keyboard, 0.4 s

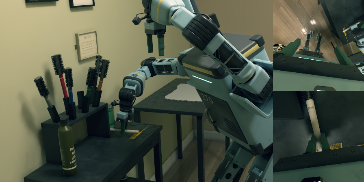R -115 665 1747, -16 98 8, 43 -1 90, 17. L 66 203 1426, 0 100 0, -32 0 95, 110. Camera 695, -2 25 97, 100 7 0

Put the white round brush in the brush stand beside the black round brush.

R> d83 r50 w24 k4 q12 l12 x17
